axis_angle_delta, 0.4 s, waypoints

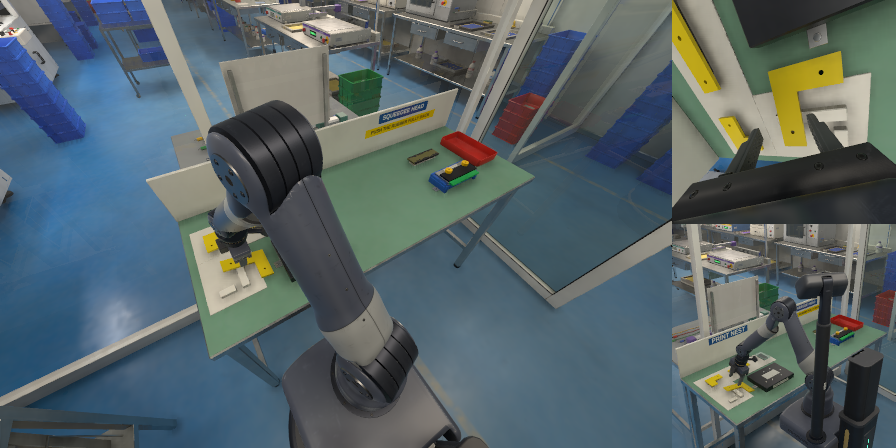R 517 156 71, 32 10 -94, -95 -2 -32, 65. Base. Camera 8 114 692, 56 -33 -76, -51 -86 0

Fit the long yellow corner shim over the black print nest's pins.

position: 0.7 0.6 -2.4; rotation: 0.38 0.92 0.02 17.8
base: 0.0 0.0 0.0
